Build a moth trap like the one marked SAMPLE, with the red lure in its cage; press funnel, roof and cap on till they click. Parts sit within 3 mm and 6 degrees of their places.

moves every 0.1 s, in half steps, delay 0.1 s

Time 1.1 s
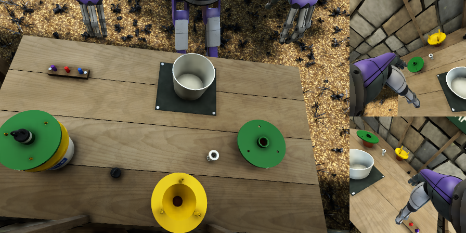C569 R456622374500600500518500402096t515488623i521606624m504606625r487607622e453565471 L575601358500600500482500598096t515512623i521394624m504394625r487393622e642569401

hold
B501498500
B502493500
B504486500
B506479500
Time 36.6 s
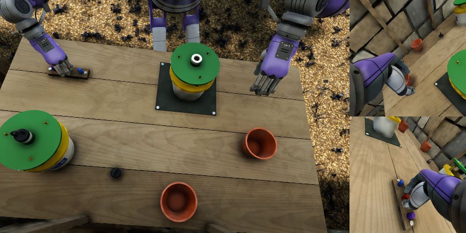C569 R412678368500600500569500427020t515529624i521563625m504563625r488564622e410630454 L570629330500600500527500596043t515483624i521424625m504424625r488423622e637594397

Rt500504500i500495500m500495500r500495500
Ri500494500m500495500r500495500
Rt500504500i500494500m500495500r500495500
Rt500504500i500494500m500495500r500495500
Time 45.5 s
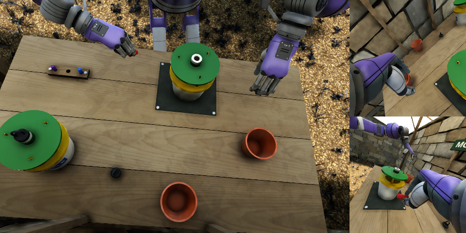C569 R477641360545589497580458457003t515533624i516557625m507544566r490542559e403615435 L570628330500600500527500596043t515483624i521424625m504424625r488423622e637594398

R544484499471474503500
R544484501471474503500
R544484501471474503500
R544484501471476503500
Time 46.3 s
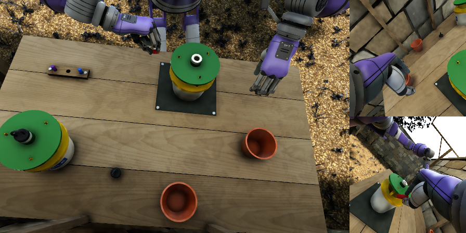C569 R496634358545586476589456510003t515533624i516557625m507545566r490541559e403612418 L570628330500600500527500596043t515483624i521424625m504424625r488423622e637594398

R544484499471474503500t501504499
R542484501471474503500
R542486501471476503500
R544486499471476503500
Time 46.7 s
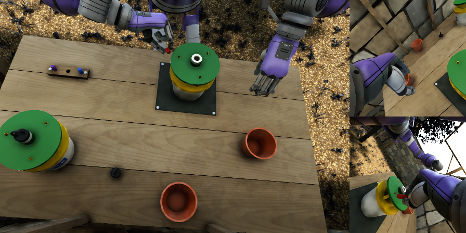C569 R507630358549580466585465539003t515532624i516557625m507545566r490541559e405608405 L570628330500600500527500596043t515483624i521424625m504424625r488423622e637594398

R544486499472474505500
R542486499472474505500e522472451
R542486499471474503500e523470453 Le500502500
R542486499471476503500
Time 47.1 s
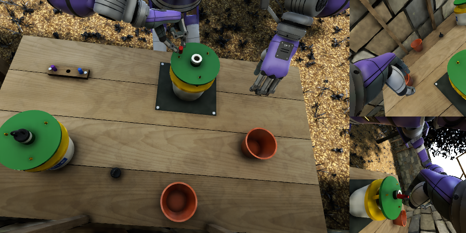C569 R517627357553574459576478561003t515532624i516557625m507545566r490541559e409602394 L570628330500600500527500596043t515483624i521424625m504424625r488423622e637593398

R542486499470476503500
R544486499470474503500
R539494498474476504500
R529516499482482502500
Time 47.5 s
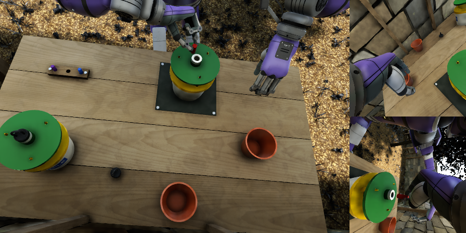C569 R525624357559567455565494576003t515532624i516557625m507545566r490541559e414598386 L570628330500600500527500596043t515483624i521424625m504424625r488423622e637594397

R515534500490490501500
R504526501
R502510499497500499500
R500502500
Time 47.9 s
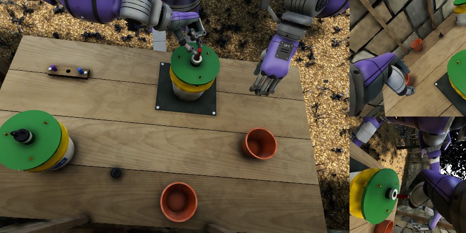C569 R528629356561564454560500580003t515532624i516557625m507545566r490541559e417598381 L570628330500600500527500596043t515483624i521424625m504424625r488423622e637594397

R500500500500500500500
R500500500501500502500
R499502504499500504500
R498504507498500507500
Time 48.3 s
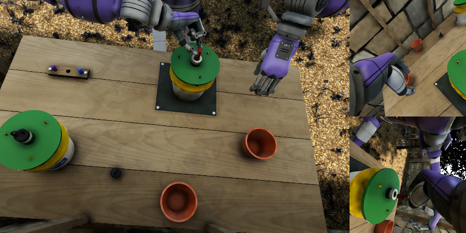C569 R528629356561565454560501580003t515532624i516557625m507545566r490541559e417598381 L570628330500600500527500596043t515483624i521424625m504424625r488423622e637594397

R499506504497500505500
R501510502
R500514500
R500520500
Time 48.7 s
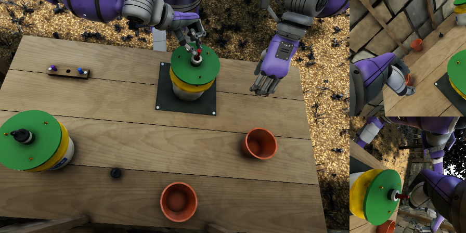C569 R528631357559566453560503580003t515532624i516557625m507545566r490541559e417598381 L570628330500600500527500596043t515483624i521424625m504424625r488423622e637594397

R500522500
R500522500
R500514500
R500506500
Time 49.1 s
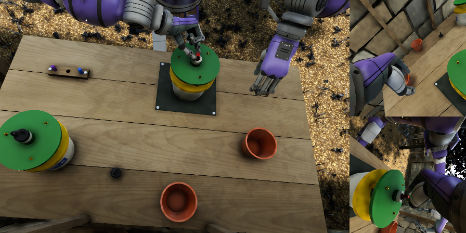C569 R528635357559566453560503580003t515532624i516557625m507545566r490541559e417599381 L570628330500600500527500596043t515483624i521424625m504424625r488423622e637594397

hold
hold
R500502500i500497499
Rt500501500i500499500
Rt500499500i500501500
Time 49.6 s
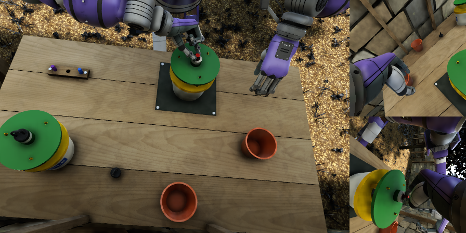C569 R528636357559566453560503580003t515532624i516557625m507545566r490541559e417600381 L570628330500600500527500596043t515483624i521424625m504424625r488423622e637594397

Rt500498500i500501500
Rt500498500i500502500
Rt500497500i499503500
Rt500495500i499508500m500500501r500500501
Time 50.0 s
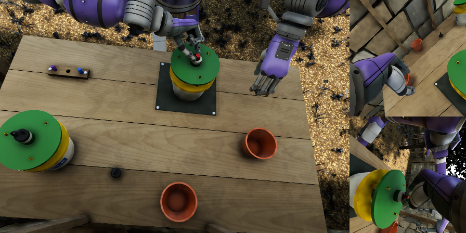C569 R528636357559566453560503580006t515530624i516558625m507545566r490541559e417600381 L570628330500600500527500596043t515483624i521424625m504424625r488423622e637594397

R500498500t500493500i499510500m500499503r500499504
R500484500t500496500m500499504r500499505
R500470500m499499505r500499505
R500458500m499499504
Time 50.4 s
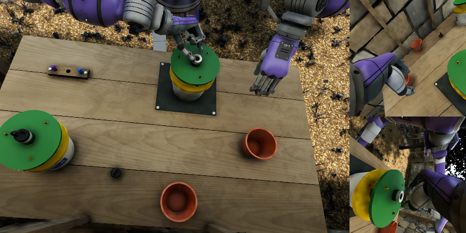C569 R528634357559566453560503580016t515524624i515568625m507544570r490540563e417599381 L570628330500600500527500596043t515483624i521424625m504424625r488423622e637594397

R500450500m499500502r500500502e501476504
R500454500m500500502
R500462500
R500478500
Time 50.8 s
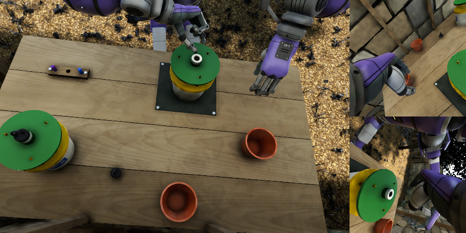C569 R528624357559566453560503580017t515524624i515569625m506543573r490540566e417595382 L570628330500600500527500596043t515483624i521424625m504424625r488423622e637594397

hold
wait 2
Rt500499500i500502500m500501501
Rt500491502i501511502m499501510r500499505
Rt500478502i500524501m498514535r499501525
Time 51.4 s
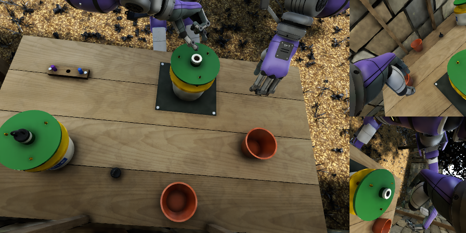C569 R528622357559566453560503580018t515524624i515570626m506543574r490540566e418594381 L570628330500600500527500596043t515483624i521424625m504424625r488423622e637594397

Rt500469499i503530499m497544548r497527550
Rt500472497i502525497m498558540r497554551
Ri505514497m500544519r498564530
Rm501524502r500540507
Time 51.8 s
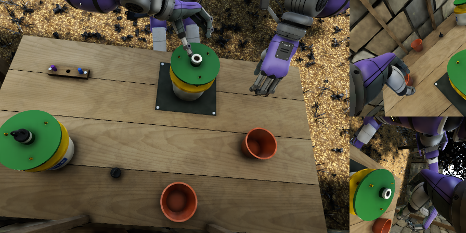C569 R528622357559566453560503580089t515492624i517603625m503589626r487574622e418594381 L570628330500600500527500596043t515483624i521424625m504424625r488423622e637594397

Rm500511499r500521498
Rm500507499
Rr500505499
hold
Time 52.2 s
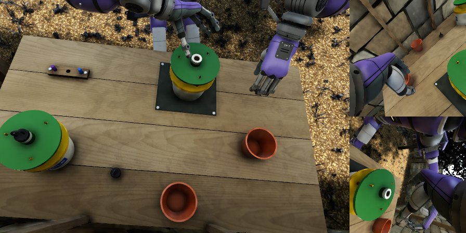C569 R528622357559566453560503580096t515488623i520602625m504606625r487607622e418594381 L570628330500600500527500596043t515483624i521424625m504424625r488423622e637594397

hold
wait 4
R488508483506510500500t500507501i501500500m500498500r500498500
R476516466512520498500t500512501i501494500m500493500r500492500
R469522455515528500500t500516501i500491500m500488500r500488500
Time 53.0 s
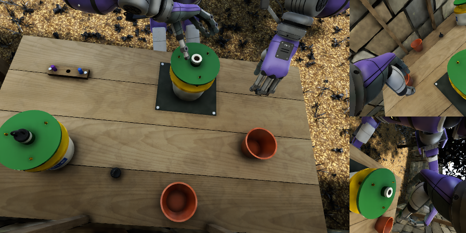C569 R525624354556568452566499575093t515494624i521600626m504604625r487604622e416596383 L570628330500600500527500596043t515483624i521424625m504424625r488423622e637594397

R465526450516532499500t500513500i500492499m500488500r500488500
R464526446516532499500t500513500i500491499m500488500r500488500
R464526446516532499500t500507500i500489500m500488500r500488500
R464526446516534499500t500505500i500498500m500499500r500493500
